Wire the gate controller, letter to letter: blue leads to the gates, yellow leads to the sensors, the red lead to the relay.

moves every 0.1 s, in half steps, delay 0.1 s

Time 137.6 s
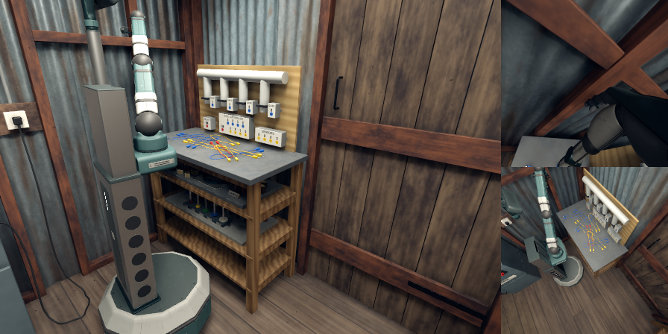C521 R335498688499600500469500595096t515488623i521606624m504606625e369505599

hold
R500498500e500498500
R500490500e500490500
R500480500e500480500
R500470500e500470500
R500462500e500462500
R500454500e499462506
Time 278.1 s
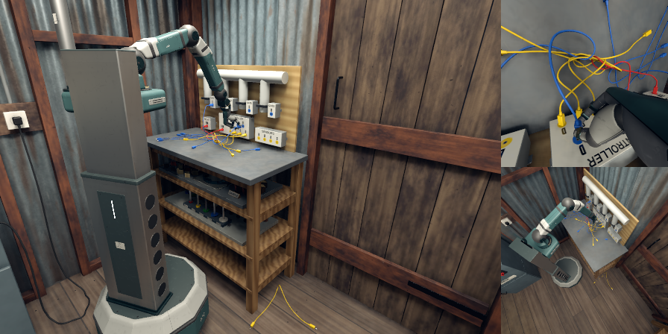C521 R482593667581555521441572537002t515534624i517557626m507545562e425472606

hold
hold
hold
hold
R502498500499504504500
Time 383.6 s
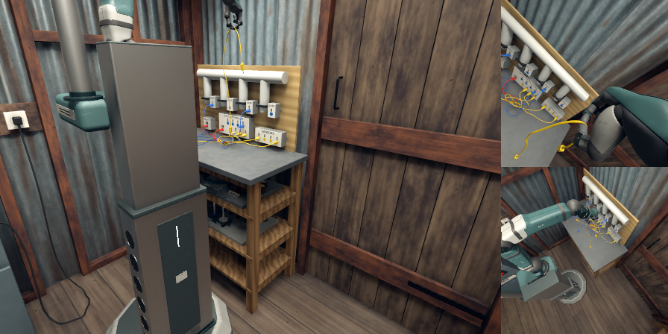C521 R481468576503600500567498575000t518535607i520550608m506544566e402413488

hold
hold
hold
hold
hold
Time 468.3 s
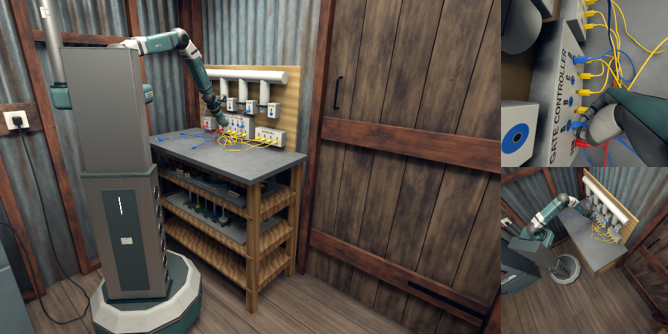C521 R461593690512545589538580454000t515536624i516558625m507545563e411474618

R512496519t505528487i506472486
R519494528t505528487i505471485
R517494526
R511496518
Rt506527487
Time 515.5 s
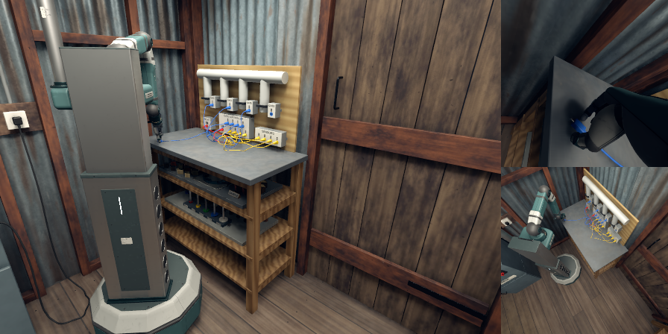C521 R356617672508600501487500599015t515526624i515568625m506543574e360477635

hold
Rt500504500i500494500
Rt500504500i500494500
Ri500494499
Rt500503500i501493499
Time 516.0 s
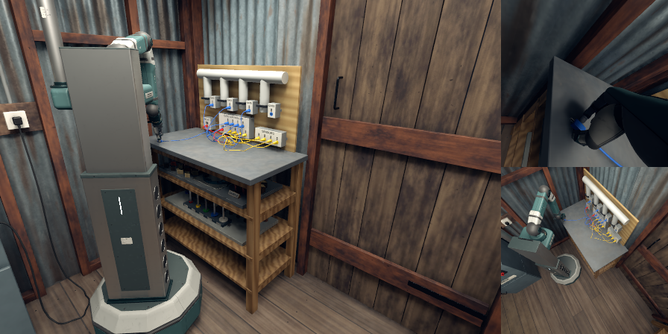C521 R356617673508600501487500599007t515531624i515562626m506544574e360477635

Rt500504500i501494500
hold
Rt500502499i500498499
Rt500503499i500497498m500500497
R500502500500502502500t500506499i501494498
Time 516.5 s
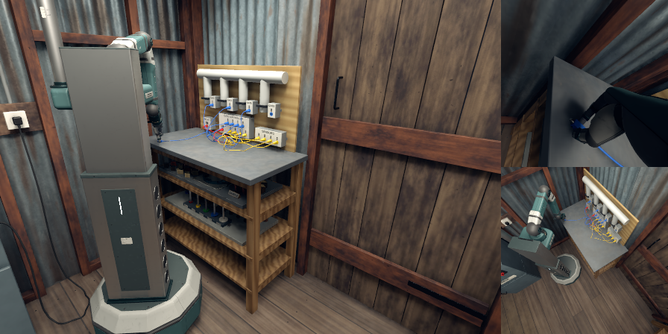C521 R356617672508600501487500599003t515533624i516558626m506544574e360477635

R502500500500512508500m500500497
R504500503501522515500m500500497
R507502507503540527500
R508502510504556540500
R511504508511564547500
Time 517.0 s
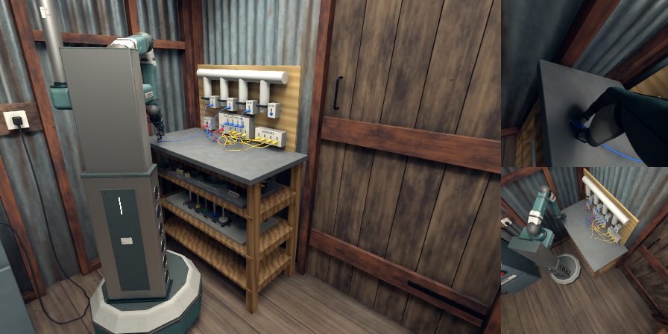C521 R357617674489599503515499599002t514533625i516557626m506544569e362478635

R513504507518568551500
R513508505526566554500
R512510500534560556500
R513512498540552553500t502505499m500500499
R511514496543542550500
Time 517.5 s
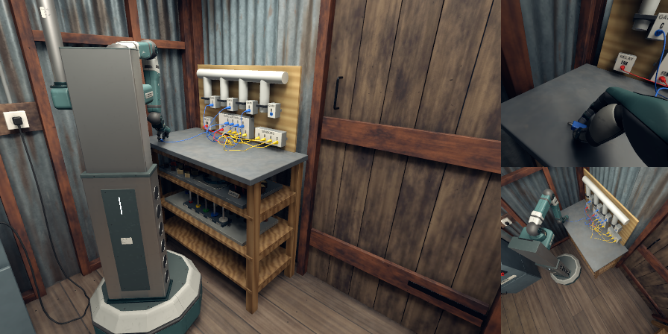C521 R358617676455579541566499575002t515533625i516557626m506544569e366490637

R509512498535530538500
R507508497525518526500
R504506499514508513500
hold
hold
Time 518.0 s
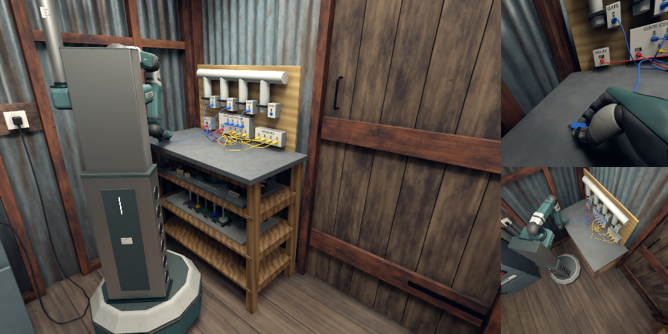C521 R359618676448559562577501564002t516533625i516557626m506544569e366502638

hold
hold
hold
Rt499508497i501494498
Rt500514496i502488496m500500499
Rt500520493i503482493m500500498
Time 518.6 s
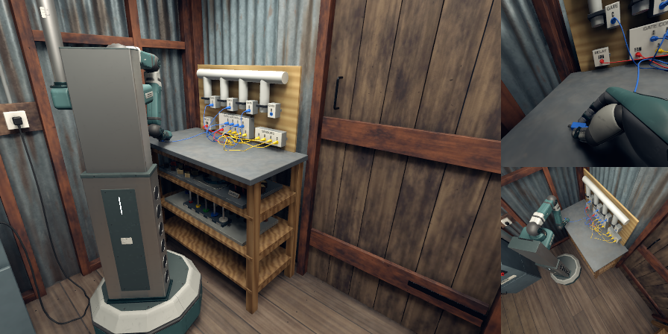C521 R359618676448559562577501564002t517534625i516557626m506544568e366502638

Rt500521492i503480492m500500497
Rm500500497
R500500500m500500497
R500492500500500500500
R502478500m500501498
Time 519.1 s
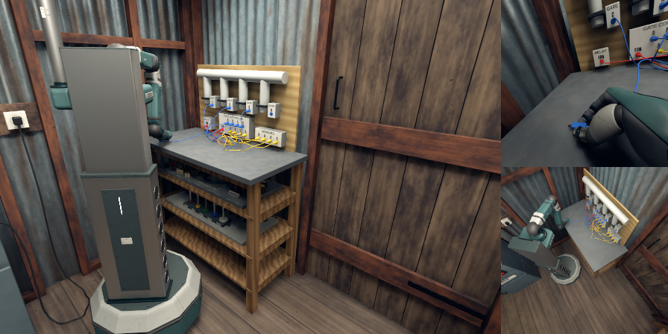C521 R359618676448559562577501564000t516535624i516557626m506544565e366502638

R506456499498502502500
R511436496497504504500
R527416489497510505500
R542406484494514507500
R560406476494520509500
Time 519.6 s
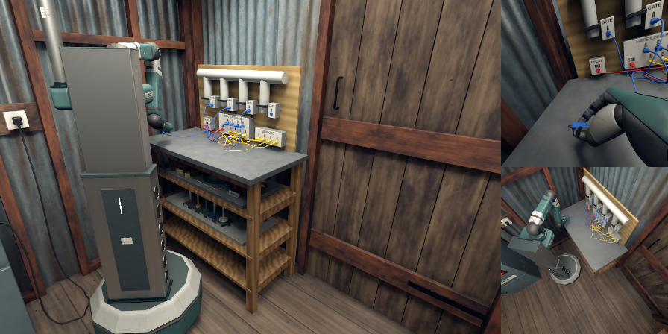C521 R365600674450559564581506559001t514535624i516557626m506545563e370483636

R574414466494524509500
R588432459496528509500t503519493
R598452451496532509500
R607472444496534509500
R612480439496538509500
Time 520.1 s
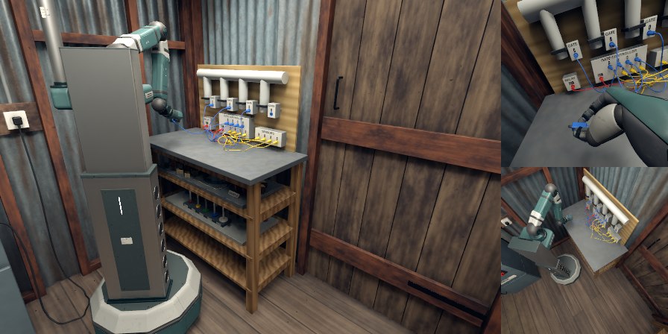C521 R389584663463558572592515535001t515535624i516557626m506545563e386464627

R615484438496538509500
R617484438496540509500
R615486438496540509500
R617486438498540510500
R617486436498540510500
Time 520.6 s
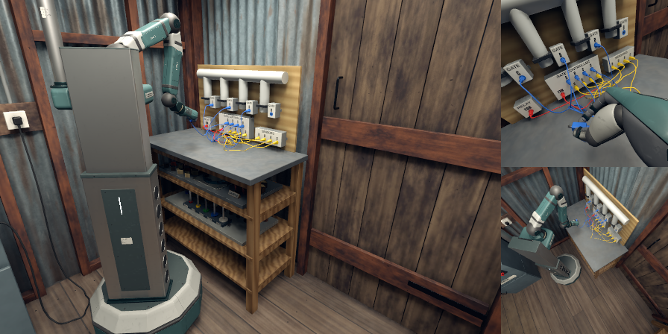C521 R419579648484558580597525501001t515535624i516557626m506545563e405457613

R617484436498540510500
R617484436500538508500
R619484437500538508500
R619484437500536510500
R617484436500536510500
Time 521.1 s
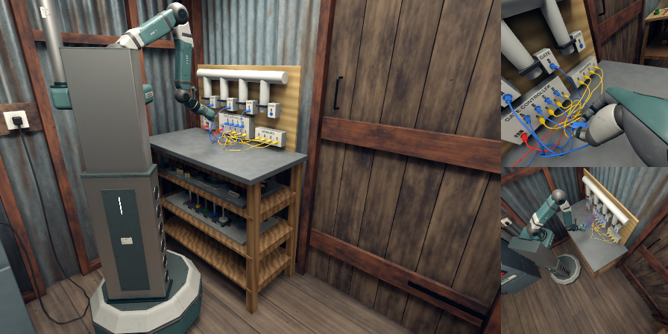C521 R449575633507557582589534469001t515535624i516557626m506545563e417449596

R618484434500534508500
R619484435500532508500
R619484437502532509500
R618482440502530509500
R619482457502524509500
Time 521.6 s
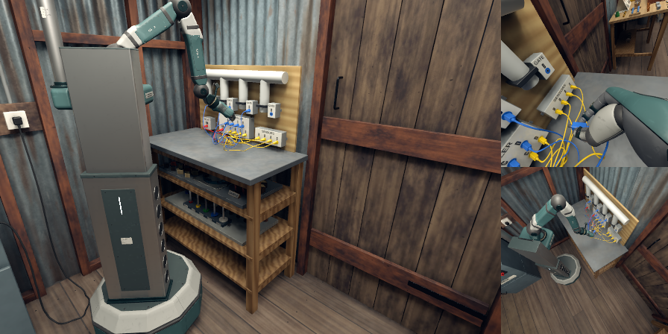C521 R480571617525557578573542446001t515535624i516557626m506545563e423446581

R621482476503518507500
R621484498501512506500
R619484516501508506500
R607488528501506504500t504519493i504479491
R591492533
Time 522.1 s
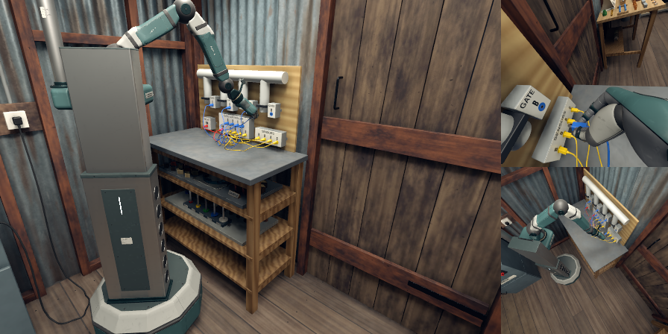C521 R511567619530558576564547439001t516535624i516557626m506545563e429452578

R569498532502500500500
R547502530
R528504522500498500500t500520493
R516502513
R507500506
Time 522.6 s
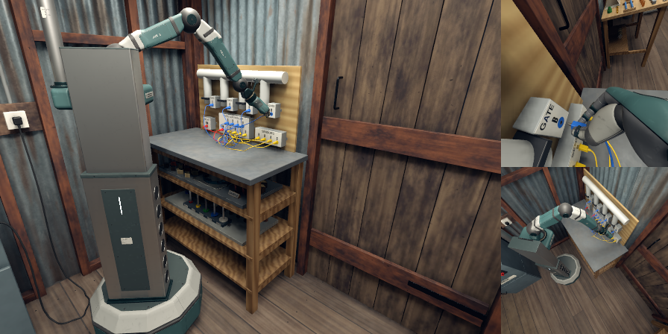C521 R523567626529558576564548440001t518535624i516557626m506545563e432459581

Rt499519493
hold
hold
hold
hold
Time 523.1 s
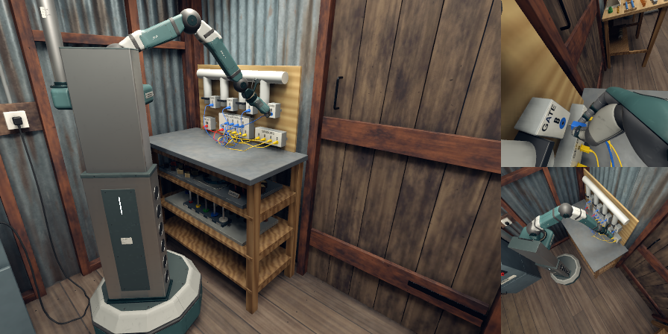C521 R523567626529557576564548440001t518535624i516557626m506545563e433460581

hold
hold
hold
Rt499519493
hold
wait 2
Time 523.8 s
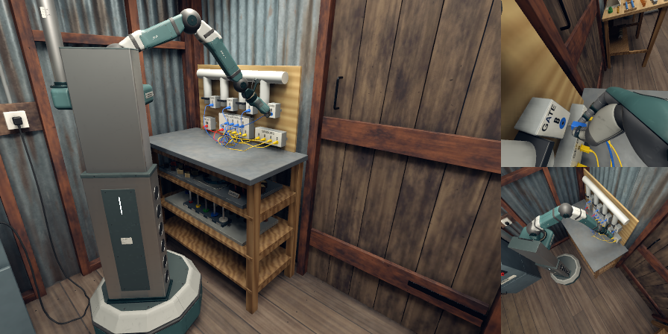C521 R523567626529557576564548440001t517535624i516557626m506545563e432460581

hold
hold
hold
hold
hold
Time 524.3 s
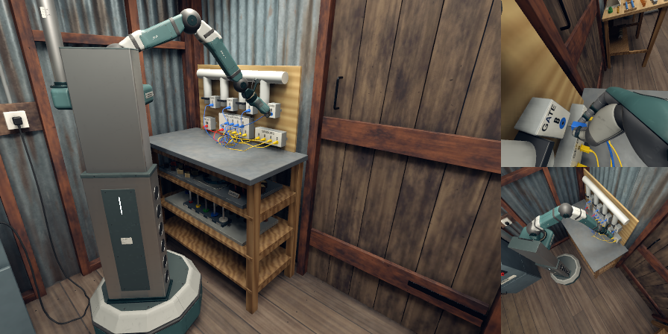C521 R523567626529557576564548440001t517535624i516557626m506545563e432460581

hold
hold
hold
Rt499519493
hold
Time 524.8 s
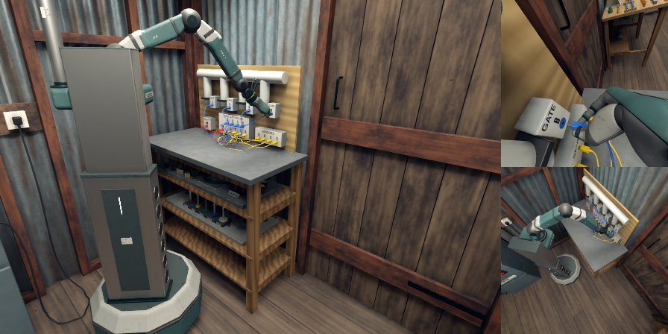C521 R523567626529557577564548440001t516535624i516557626m506545563e432460581

hold
hold
hold
R503500505499500504500
R509500508498500510500
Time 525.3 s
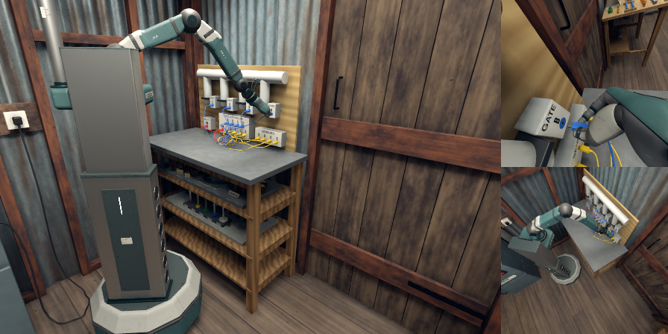C521 R523567626529558576564548440001t515535624i516557626m506545563e433460581

R511500508498502512500
R511498508498502512500
hold
R502500502
R502500502
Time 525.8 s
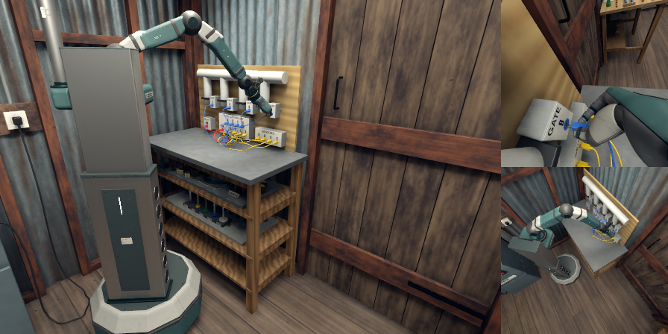C521 R525567628525561575559552438001t514535624i516557626m506545563e433461582

R505500505
R505500505
R505500505
Rt503519493
R502498502500500500500
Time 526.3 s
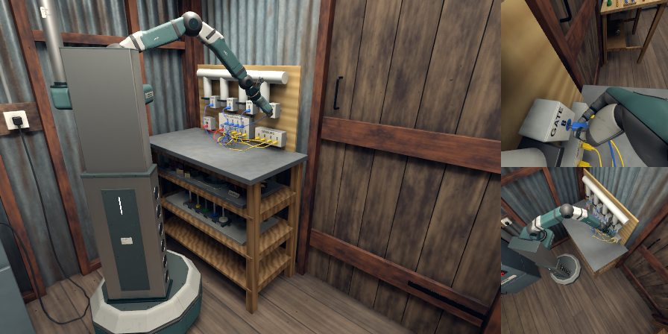C521 R526567629525561575559552438001t513535624i516557626m506545563e433463582

hold
hold
hold
hold
hold
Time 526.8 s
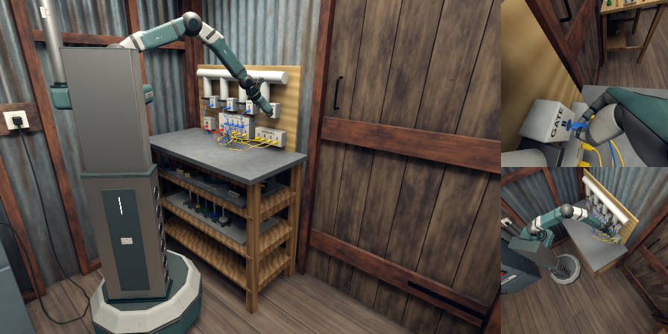C521 R526567629525561575559552438001t515535624i516557626m506545563e434463582

hold
hold
hold
hold
hold
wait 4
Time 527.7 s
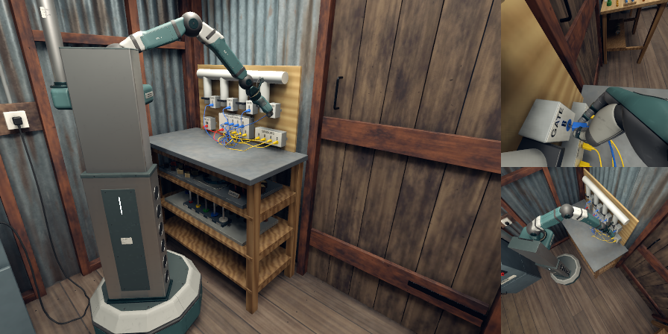C521 R526567629525561575559552438001t515535624i516557626m506545563e433463582

hold
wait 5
R496500497
R493500493
R491500492
R493500493
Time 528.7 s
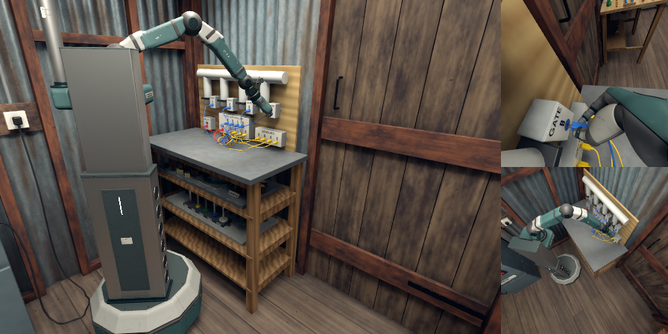C521 R525567628525561575559552438001t515535624i516557626m506545563e433461582

hold
hold
hold
hold
hold
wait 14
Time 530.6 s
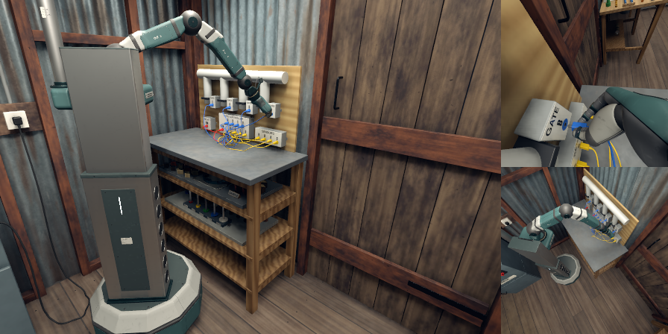C521 R525567628525561575559552438001t516535624i516557626m506545563e433461581

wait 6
R500498500500504508500
R502498502501508516500
R503498505500510518500
R503498505499508516500
R502500502500504510500
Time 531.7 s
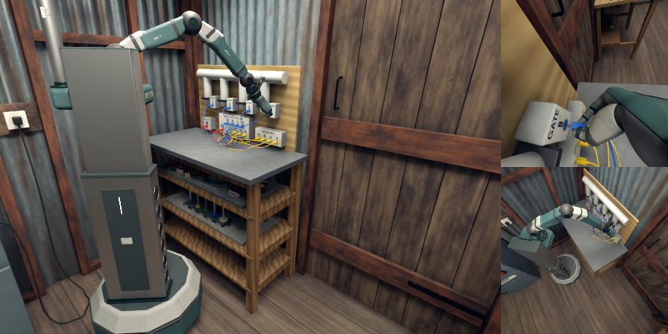C521 R525567628523564574550557435001t516535624i516557626m506545563e433462582

R500500500499502504500
R504500503
R505498505
R505500505500500500500
R505500505
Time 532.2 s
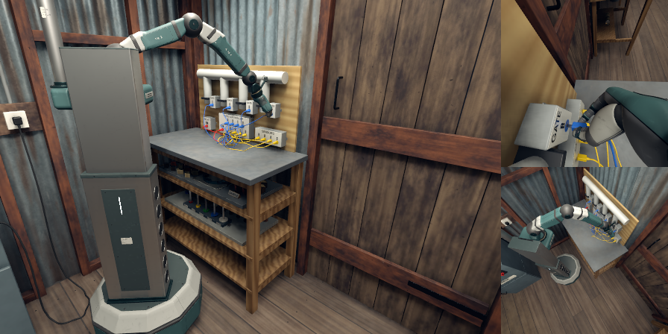C521 R526567629521565573547559434001t516535624i516557626m506545563e434464582

hold
hold
hold
hold
hold
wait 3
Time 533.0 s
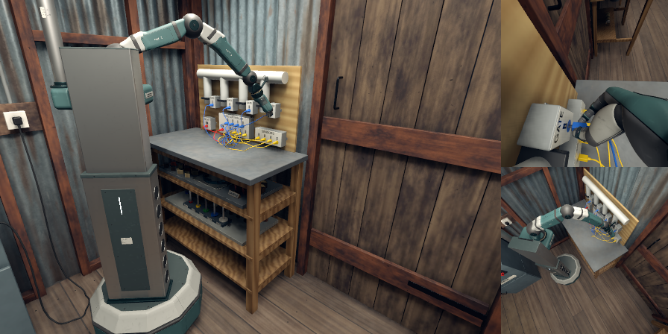C521 R527567629522565573547559434001t515535624i516557626m506545563e434464583

hold
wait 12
R503498505
R505498507t504528488i506472486
R511496518500498500500t504531486i506469484
R515494528t504532485i507468483
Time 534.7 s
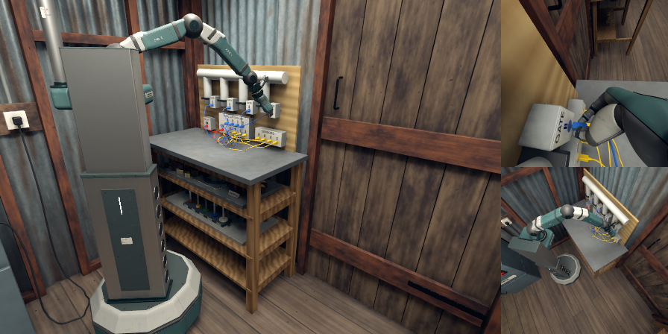C521 R527567630521565573547559434001t516535624i516557626m506545563e434465583

R514496523500498500500t505531486
Rt505529487
R505496515
hold
R505498513t505522491i505474488
